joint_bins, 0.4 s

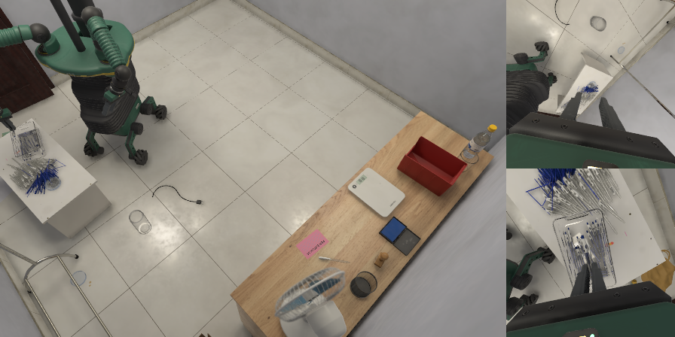R joints 46 72 17 88 -38 26 -45, 439 -447 201, 0 0 -100, 63 -77 0, 8. L joints 38 27 -4 93 37 73 19, 473 372 581, 26 -50 -83, 92 -13 37, 40. Torso joints 484. Base. Camera 1473 1342 1918, -51 -11 -85, -20 98 -1

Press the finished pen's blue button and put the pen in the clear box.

123 142 124 119 127 122 130 0 128 128 128 128 128 128 128 94 128 128 128 128
